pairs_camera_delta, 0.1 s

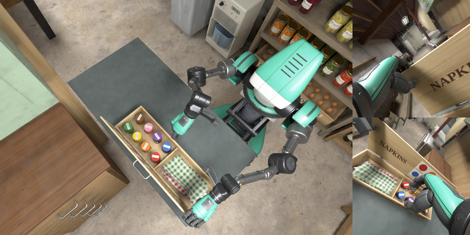R 29 72 1033, 0 34 94, -73 64 -23, 33, tips 15 23 125, 23 71 126, 6 71 125, -10 40 66, -22 39 59. L 50 404 940, -46 63 62, 61 -29 74, 15, tips 15 -34 123, 21 -68 125, 4 -59 125, -13 -62 121, -28 -62 109. Base. Camera 1264, 5 -37 -93

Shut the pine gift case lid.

R: position x=+0 y=+0 z=+0 grip=-1 thumb thumb_x=+0 thumb_y=+0 thumb_z=+0 index index_x=+0 index_y=+0 index_z=+0 ring ring_x=+0 ring_y=+0 ring_z=+0 little little_x=+1 little_y=+1 little_z=+0 | L: position x=+4 y=-4 z=+0 grip=-4 thumb thumb_x=+0 thumb_y=-3 thumb_z=-1 index index_x=+0 index_y=+1 index_z=+0 middle middle_x=+0 middle_y=+1 middle_z=+0 ring ring_x=+0 ring_y=+0 ring_z=+0 little little_x=+0 little_y=+1 little_z=+0 | base forward=+0 left=+0 turn_left=+0.0
